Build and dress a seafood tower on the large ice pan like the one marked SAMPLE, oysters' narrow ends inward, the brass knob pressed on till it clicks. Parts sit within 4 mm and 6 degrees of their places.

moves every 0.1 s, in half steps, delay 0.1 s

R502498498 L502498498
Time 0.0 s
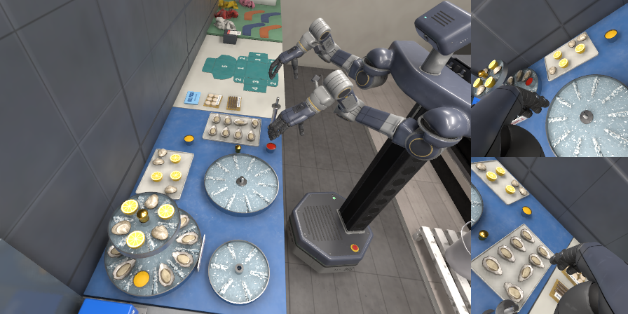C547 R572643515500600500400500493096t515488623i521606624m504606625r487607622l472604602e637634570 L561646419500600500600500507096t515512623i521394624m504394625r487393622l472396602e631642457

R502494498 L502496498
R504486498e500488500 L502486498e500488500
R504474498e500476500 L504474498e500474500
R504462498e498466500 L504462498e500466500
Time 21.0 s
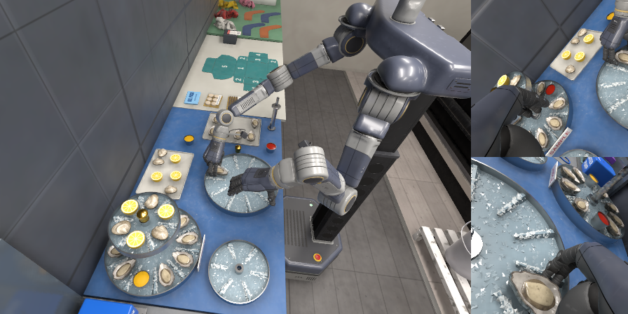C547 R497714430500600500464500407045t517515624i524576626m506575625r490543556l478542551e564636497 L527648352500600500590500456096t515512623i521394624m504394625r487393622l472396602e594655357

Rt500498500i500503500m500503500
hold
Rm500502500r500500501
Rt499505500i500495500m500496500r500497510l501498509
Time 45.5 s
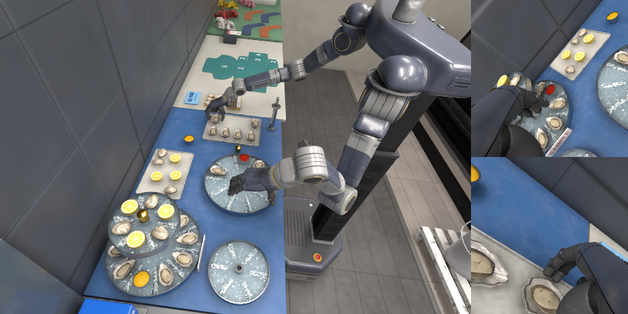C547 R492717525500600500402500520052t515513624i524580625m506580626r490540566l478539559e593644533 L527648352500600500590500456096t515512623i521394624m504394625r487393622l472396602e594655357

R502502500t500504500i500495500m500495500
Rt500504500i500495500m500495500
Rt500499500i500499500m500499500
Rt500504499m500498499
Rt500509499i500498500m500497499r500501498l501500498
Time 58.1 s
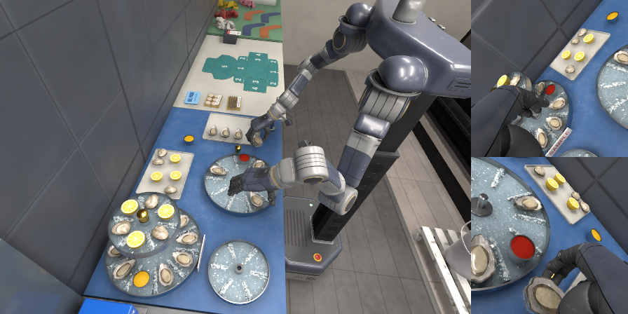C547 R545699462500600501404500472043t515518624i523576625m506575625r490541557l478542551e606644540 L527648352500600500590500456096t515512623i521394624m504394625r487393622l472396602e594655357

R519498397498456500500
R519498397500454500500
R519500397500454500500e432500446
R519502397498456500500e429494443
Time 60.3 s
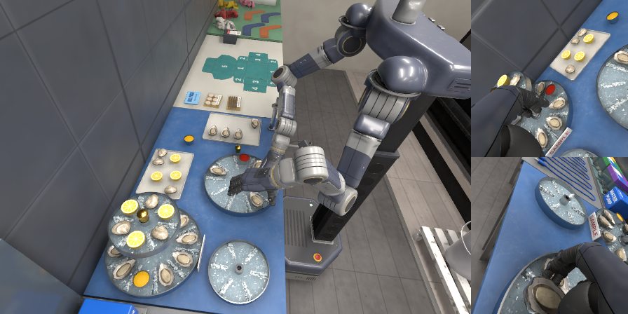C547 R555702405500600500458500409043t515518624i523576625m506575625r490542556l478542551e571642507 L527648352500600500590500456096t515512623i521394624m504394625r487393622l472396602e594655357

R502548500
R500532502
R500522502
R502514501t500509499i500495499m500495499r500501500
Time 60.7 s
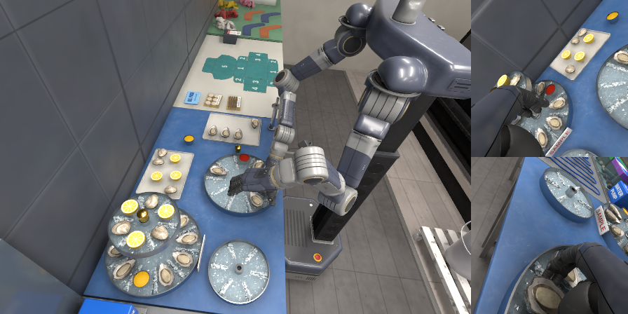C547 R554712404500600500457500410043t515518624i523576625m506575625r490542556l478542551e574645505 L527648352500600500590500456096t515512623i521394624m504394625r487393622l472396602e594655357

R502506501t500503500i500498500m500498500
R502502501t500499500i500501500m500501500r500499500
Rt500498500i500503500m500502500r500499500
R502500501t500498500i500503500m500503500
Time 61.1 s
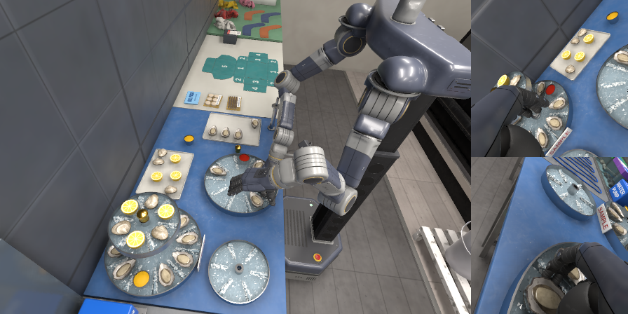C547 R554714405500600500457500410044t515516624i524576625m506576626r490542556l478542551e574645504 L527648352500600500590500456096t515512623i521394624m504394625r487393622l472396602e594655357

hold
Rm500502500r500500502l500499501
R502498501i500501500r500499504l500498504
R502492501l501497504
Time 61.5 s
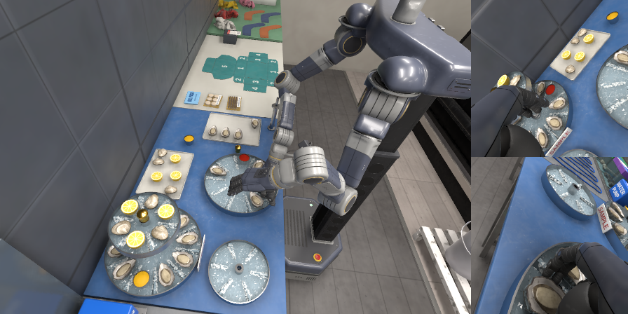C547 R554714404500600500457500410049t515514624i524579625m506579626r490541557l478541552e574645504 L527648352500600500590500456096t515512623i521394624m504394625r487393622l472396602e594655357

R502482501r500499506l501499505e493492504
R501468504e487488507
R502456501r500500504l500501503e487486507
R502450501l500500502e487486507
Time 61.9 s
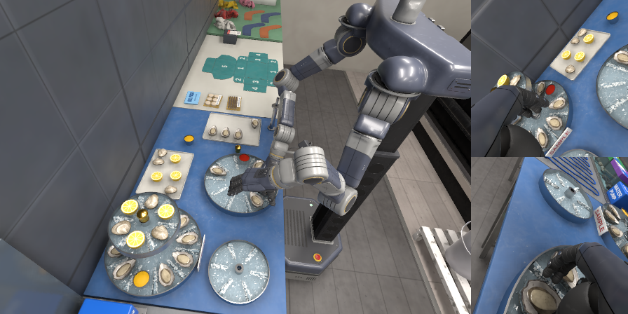C547 R554710405500600500457500410050t515514624i524579625m506580626r490540563l479539557e573644505 L527648352500600500590500456096t515512623i521394624m504394625r487393622l472396602e594655357

R502450501r500500502e485484506
R500462502r500500501
R502474501
hold
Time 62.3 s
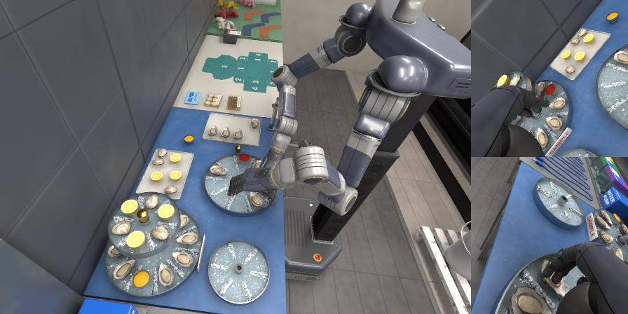C547 R554701405500600500457500410050t515514624i524579625m506580626r490540566l478539559e570641506 L527648352500600500590500456096t515512623i521394624m504394625r487393622l472396602e594655357

R502496501
hold
hold
B501503500
B502510500
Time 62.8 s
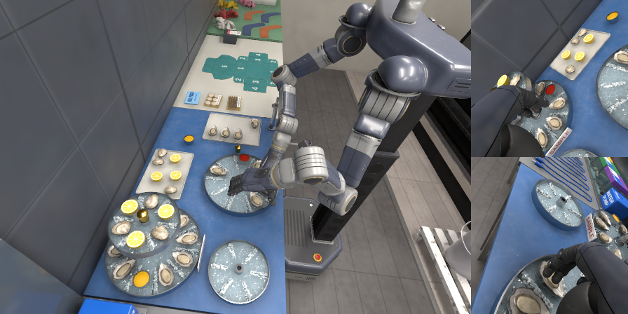C547 R554699405500600500457500410050t515514624i524579625m506580626r490540566l478539559e570641507 L527648352500600500590500456096t515512623i521394624m504394625r487393622l472396602e594655357

B504521500
B506532500
B508542500
B510549500
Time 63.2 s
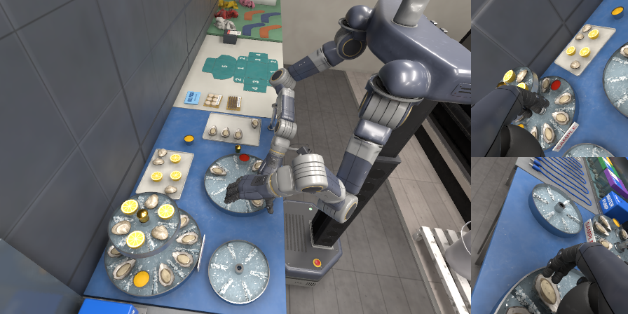C547 R552699398499600500457499410050t515514624i524579625m506580626r490540566l478539559e567641498 L525648345500600499590500456096t515512623i521394624m504394625r487393622l472396602e592655349

B511553499
B511555499
B511555500
B510553500
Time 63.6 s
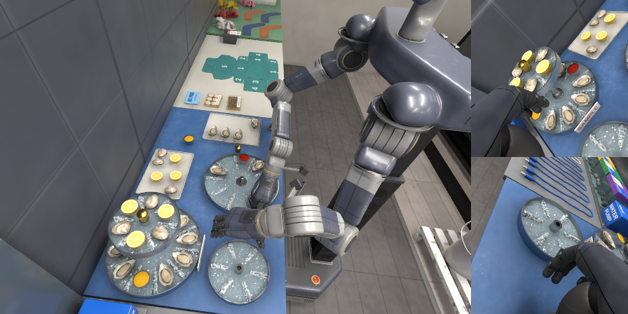C547 R543699370500600500457500410050t515514624i524579625m506580626r490540566l478539559e560641476 L516648318500600500590500456096t515512623i521394624m504394625r487393622l472396602e584655326

B509548500
B508542500
B507534500
B505524500
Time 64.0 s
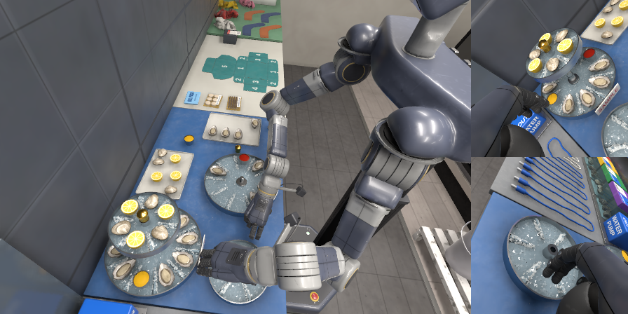C547 R537699350500600501457500410050t515514624i524579625m506580626r490540566l478539559e554641455 L510648297500600500590500456096t515512623i521394624m504394625r487393622l472396602e578655305

B503513500
hold
hold
hold
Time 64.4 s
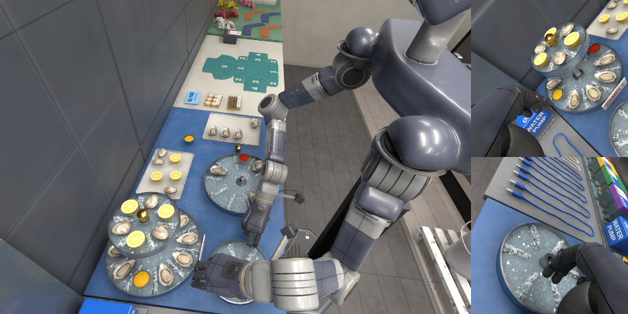C547 R535699345500600500457500410050t515514624i524579625m506580626r490540566l478539559e552641448 L508648293500600500590500456096t515512623i521394624m504394625r487393622l472396602e575655299

hold
hold
hold
hold
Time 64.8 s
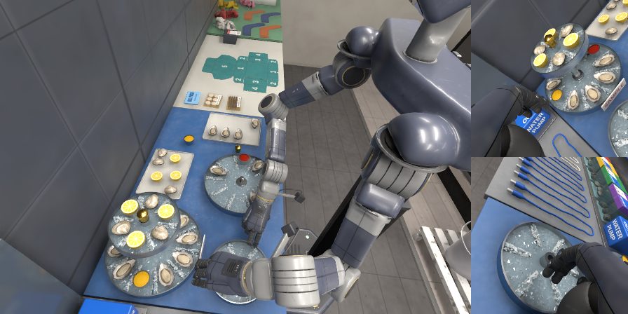C547 R536699346500600500457500410050t515514624i524579625m506580626r490540566l478539559e552641448 L508648293500600500590500456096t515512623i521394624m504394625r487393622l472396602e575655299

hold
hold
R503498512500502500500
R500498525500506500500t500497500i500503500m500503500
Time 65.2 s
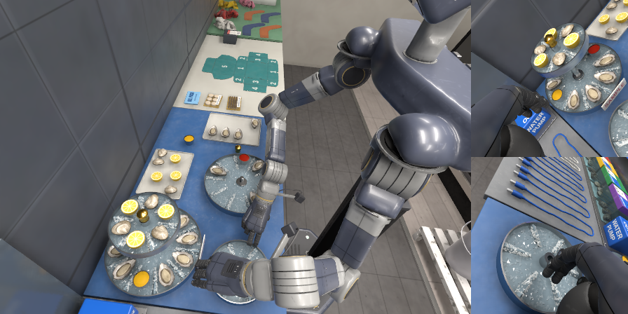C547 R536699346500600500457500410050t515514624i524579625m506580626r490540566l478539559e552641448 L508648294500600500590500456096t515512623i521394624m504394625r487393622l472396602e575655299

R497496548500512500500
R496494571500516500500
R496494589500520500500e546506573
R495494602500524500500e550498581
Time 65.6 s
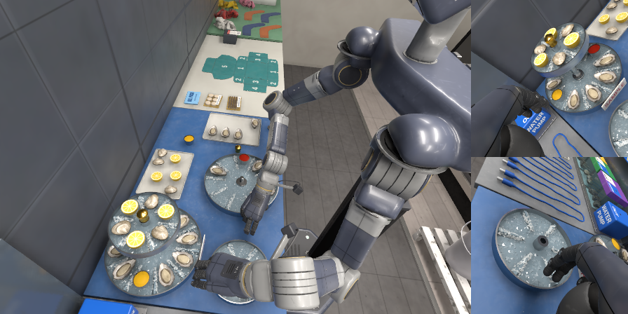C547 R535698358500600500448500415055t515512624i524582625m506582626r490540566l478539559e557643457 L508648293500600500590500456096t515512623i521394624m504394625r487393622l472396602e575655299

R494494604500526500500e554492580 L502498501
R494494604502526500500
R494496604502524500500
R492496607500524500500
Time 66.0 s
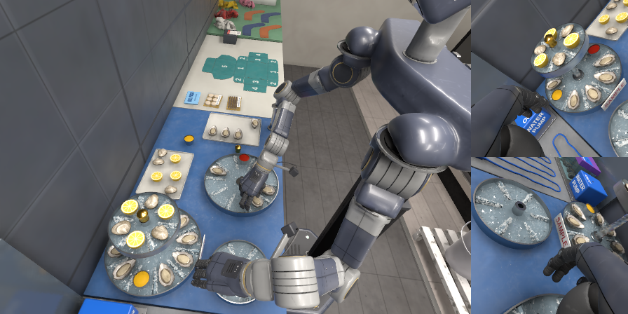C547 R533697381500600500432500427056t515512624i524582625m506582626r490540566l478539559e570642475 L508648293500600500590500456096t515512623i521394624m504394625r487393622l472396602e575655298

R492498607500526500500
R494500604502526500500
R494500604501524498500
R494500604500524498500
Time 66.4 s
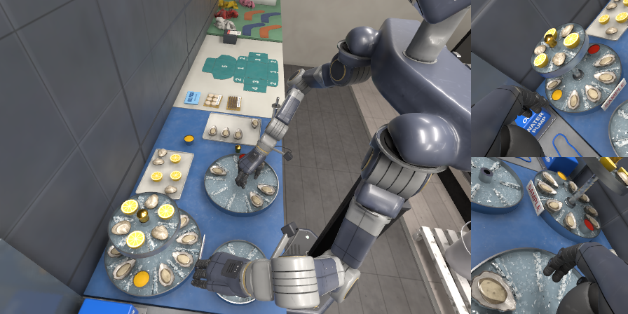C547 R531696404499600500419499441056t515512624i524582625m506582626r490540566l478539559e585635489 L508648293500600500590500456096t515512623i521394624m504394625r487393622l472396602e575655298

R494502604500524500500e557456540
R493504602502524500500e553458533
R493506602502526500500e551462525
R493508602500526500500
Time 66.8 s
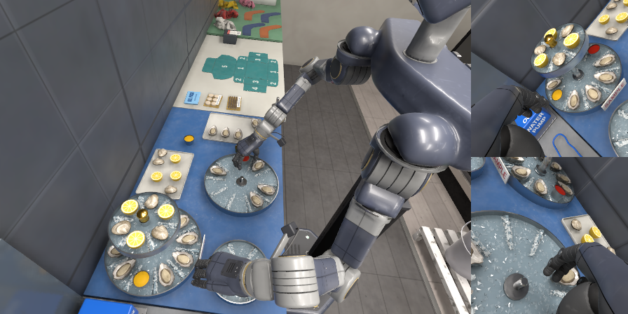C547 R529697425500600500411500455056t515512624i524582625m506582626r490540566l478539559e598626498 L508648294500600500590500456096t515512623i521394624m504394625r487393622l472396602e575655298

R493508602500524500500
R493508602500524500500
R494510604500526500500
R493510602500526500500
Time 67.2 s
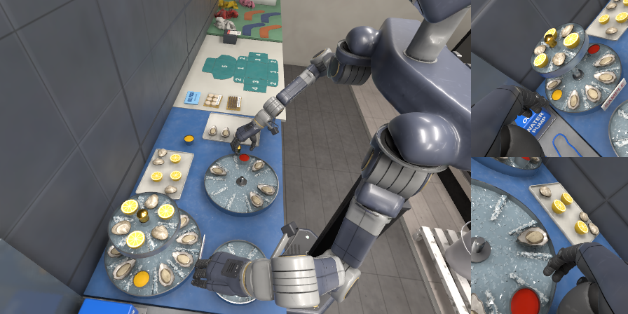C547 R527699451500600499403500476056t515512624i524582625m506582626r490540566l478539559e608617502 L508648294500600500590500456096t515512623i521394624m504394625r487393622l472396602e575655299

R493512602500524500500
R493514602500524500500
R493514600502526500500
R492512598502524501500e497482507
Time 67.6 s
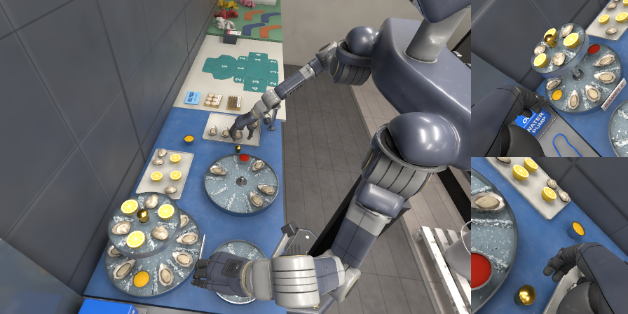C547 R525702474500600499400500495056t515512624i524582625m506582626r490540566l478539559e613611504 L508648294500600500590500456096t515512623i521394624m504394625r487393622l472396602e575655299

R494512590500522502500e492478508
R495510573500518500500e489486505
R497506550500512500500e492494502
R499504531500508500500e496498501
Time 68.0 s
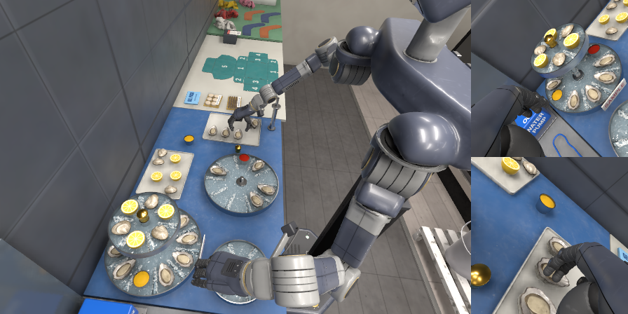C547 R524705492500600499401500511056t515512624i524582625m506582626r490540566l478539559e611607506 L508648294500600500590500456096t515512623i521394624m504394625r487393622l472396602e575655299

R501502514e498500500
Re500502500
hold
hold
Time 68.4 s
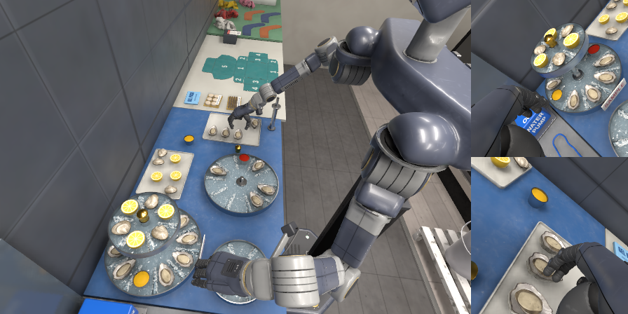C547 R524706495500600499401500513056t515512624i524582625m506582626r490540566l478539559e611607506 L508648294500600500590500456096t515512623i521394624m504394625r487393622l472396602e575655299

hold
hold
R501498498
R503498495
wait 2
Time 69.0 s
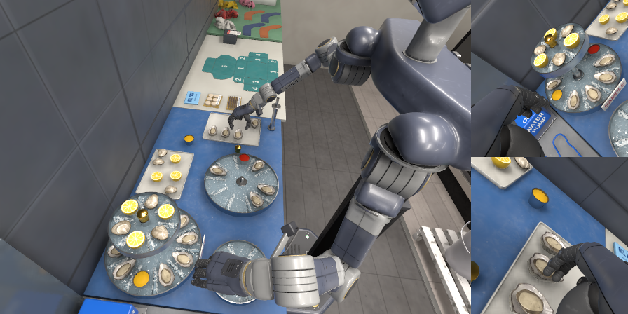C547 R524706495500600499401500513056t515512624i524582625m506582626r490540566l478539559e611607506 L508648294500600500590500456096t515512623i521394624m504394625r487393622l472396602e575655299

hold
R500522498502504500500
R499542496502508500500e504554483
R499544496
R500536500
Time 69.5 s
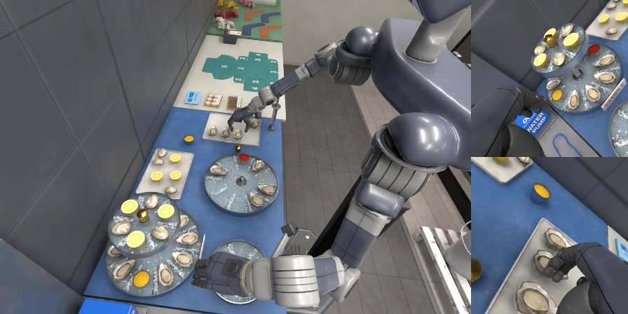C547 R524710494500600500401500516056t515512624i524582625m506582626r490540566l478539559e612614504 L508648294500600500590500456096t515512623i521394624m504394625r487393622l472396602e575655298

R502528500
R502518500t500505500i500496500m500495500
R501508498t500506500i500495500
R502502500i500495500m500495500
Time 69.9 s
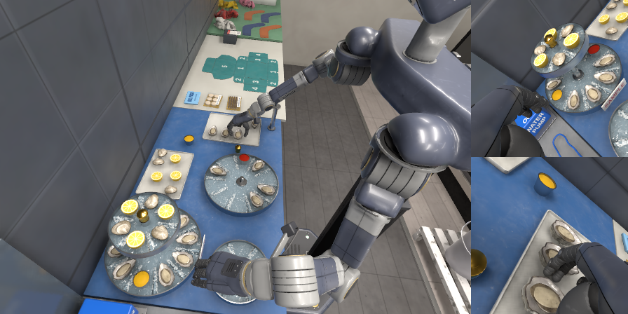C547 R523717494500600500401501517055t515512624i524582625m506582626r490540566l478539559e611619502 L508648294500600500590500456096t515512623i521394624m504394625r487393622l472396602e575655298

R502502500t500504500i500495500m500494500
R502502500t500499500i500495500
Rt500501500i500499500m500499499
Rt501507499i499499500m500499499r500500499
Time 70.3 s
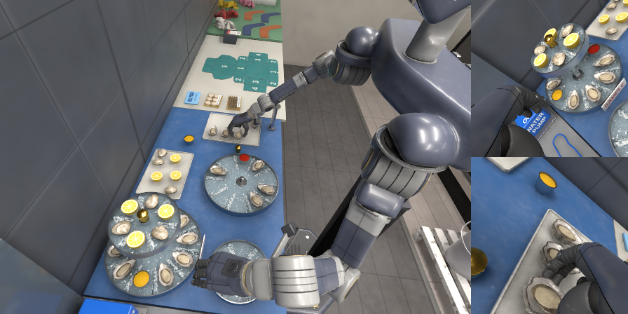C547 R523718495500600500401500517045t515516624i524576625m506575626r490540566l478539559e611619501 L508648294500600500590500456096t515512623i521394624m504394625r487393622l472396602e575655298

Rt501513499i499498500m500497499r500500497l501500497
Rt501513498i499496499m500496499
Ri500494499m500494499r500500497
R500492500i500493499m500493499r500500497l501501498
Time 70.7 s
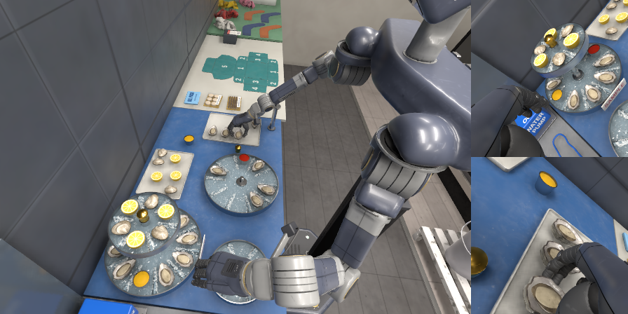C547 R524718494500600500401500517043t515518624i523576625m506576625r490540563l479539557e611619501 L508648294500600500590500456096t515512623i521394624m504394625r487393622l472396602e575655298

R500482498l501501498
R501466496r500500497l500500498
R502452491500502502500t500512498i499494499l500500498
R497446472500504500500r500501497l500500498
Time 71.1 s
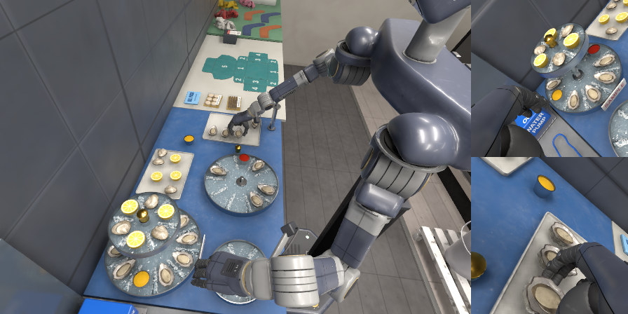C547 R523715494500600500401500517043t515517624i524576625m507575626r490540561l479540555e612617502 L508648294500600500590500456096t515512623i521394624m504394625r487393622l472396602e575655298

R492448450500508500500
R489460429500512500500l500501498e515546476
R485470409500514500500r500501499e502564467
R483478401500516500500e488574458
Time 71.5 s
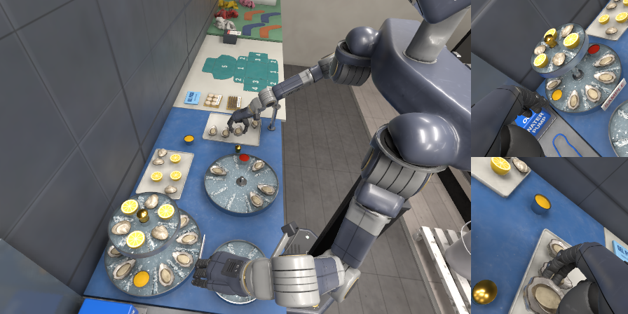C547 R522704484500600500403500523043t515517624i524575625m507575626r490541558l479540552e616621500 L509648294500600500590500456096t515512623i521394624m504394625r487393622l472396602e575655298

R482484397500518500500e476578450
R483490395500518500500r499501499l500501500e462576445
R483494395500518500500e453572441
R483496395500518500500e447568434
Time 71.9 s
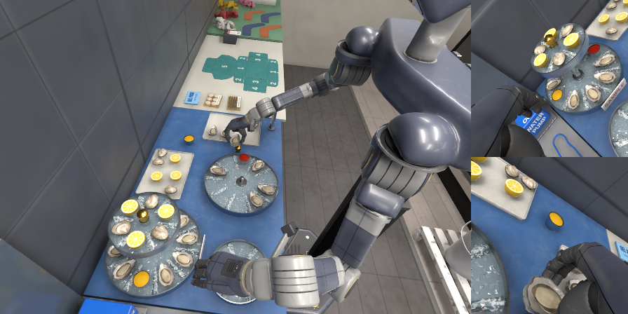C547 R517700461500600500406500535043t515517624i524575625m507575626r490542557l478541551e612638489 L508648294500600500590500456096t515512623i521394624m504394625r487393622l472396602e575655299

R481498395500518500500
R481498395500518500500
R484500397500516500500
R487502411500514500500
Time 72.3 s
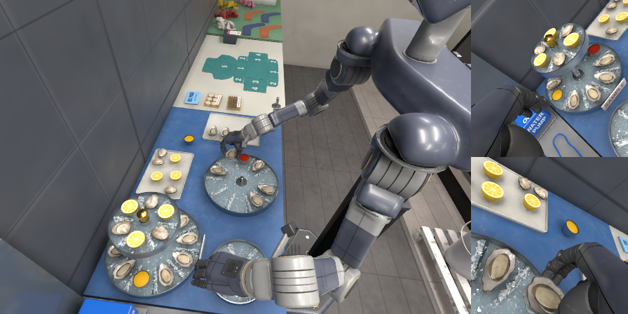C547 R513699441500600500412500547043t515517624i524575625m507575626r490542556l478542551e600652472 L508648294500600500590500456096t515512623i521394624m504394625r487393622l472396602e575655298

R488502425500512500500e474532416
R490502432500512500500e468518434
R492504432500512500500e445500466
R489504429500512502500e424488481
